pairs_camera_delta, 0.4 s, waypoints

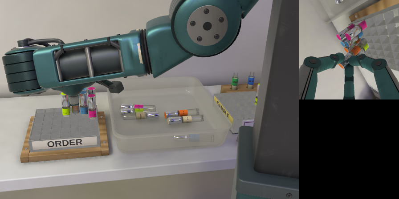R -167 -30 769, -18 23 96, -77 58 -29, 10, tips 0 -19 152, 7 4 149, -11 6 152. Base. Camera 427, 1 -90 -43

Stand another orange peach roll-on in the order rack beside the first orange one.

position x=-2 y=-4 z=+8 rotation rx=-1.1 ry=-1.5 rz=-0.9 grip=-10 thumb thumb_x=+0 thumb_y=+7 thumb_z=-3 index index_x=+1 index_y=+0 index_z=+0 middle middle_x=+5 middle_y=-7 middle_z=-4
